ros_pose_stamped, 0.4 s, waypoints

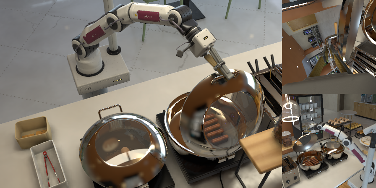R 752 384 537, 84 32 -44, -47 1 -88, 9. Camera 1410 -172 1390, -62 21 -76, 35 94 -2
pose: {position: {x: 0.7519, y: 0.3837, z: 0.5374}, orientation: {x: -0.654, y: 0.541, z: -0.262, w: 0.458}}
gripper: {position: 0.0086}

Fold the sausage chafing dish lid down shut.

pose: {position: {x: 0.6714, y: 0.3827, z: 0.5008}, orientation: {x: -0.673, y: 0.563, z: -0.223, w: 0.424}}
gripper: {position: 0.0000}
